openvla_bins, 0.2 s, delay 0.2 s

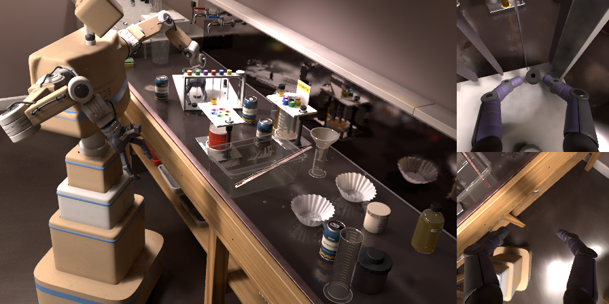R -268 44 1578, 51 73 45, -24 63 -74, 84, tips 0 -51 146, 0 50 146. L -163 -241 2442, -5 92 -38, -100 -7 -3, 34, tips 0 25 146, 0 -25 147. Base. Camera 1059, 7 -86 -50

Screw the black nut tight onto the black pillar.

128 128 128 128 128 128 171 128 128 128 128 128 128 128 129 127 128 128 128 68 128 128 128 128 128 128 128 128 128
